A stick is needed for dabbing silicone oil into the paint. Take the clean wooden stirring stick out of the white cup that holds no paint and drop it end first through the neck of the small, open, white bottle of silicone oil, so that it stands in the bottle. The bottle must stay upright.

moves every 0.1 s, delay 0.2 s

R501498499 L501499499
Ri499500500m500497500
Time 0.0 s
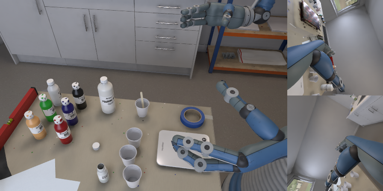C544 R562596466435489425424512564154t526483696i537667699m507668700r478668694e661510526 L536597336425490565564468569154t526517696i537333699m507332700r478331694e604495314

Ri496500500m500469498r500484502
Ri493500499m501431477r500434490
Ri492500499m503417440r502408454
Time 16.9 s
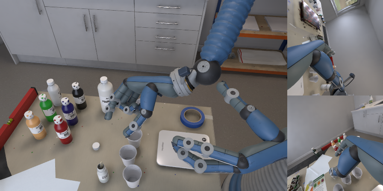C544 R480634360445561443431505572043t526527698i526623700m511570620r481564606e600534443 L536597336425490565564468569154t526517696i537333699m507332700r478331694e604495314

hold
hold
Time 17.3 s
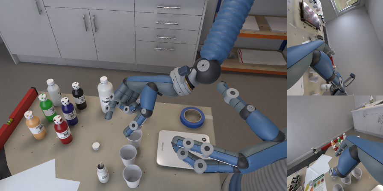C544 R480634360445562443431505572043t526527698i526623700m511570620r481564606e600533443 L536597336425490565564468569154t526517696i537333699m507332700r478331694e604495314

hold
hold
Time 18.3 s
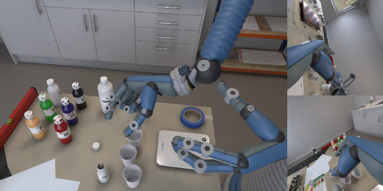C544 R480634360445562443431505572043t526527698i526623700m511570620r481564606e600533443 L536597336425490565564468569154t526517696i537333699m507332700r478331694e604495314

hold
hold
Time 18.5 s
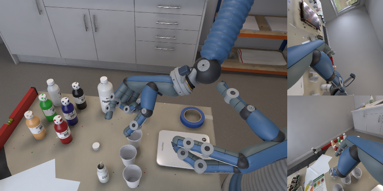C544 R480634360445562443431505572043t526527698i526623700m511570620r481564606e600533443 L536597336425490565564468569154t526517696i537333699m507332700r478331694e604495314

hold
hold
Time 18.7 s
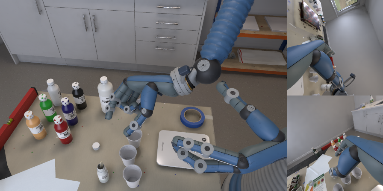C544 R480634360445562443431505572043t526527698i526623700m511570620r481564606e600533443 L536597336425490565564468569154t526517696i537333699m507332700r478331694e604495314

hold
hold
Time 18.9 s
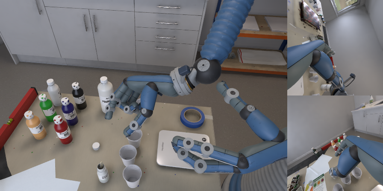C544 R480634360445562443431505572043t526527698i526623700m511570620r481564606e600533443 L536597336425490565564468569154t526517696i537333699m507332700r478331694e604495314

done
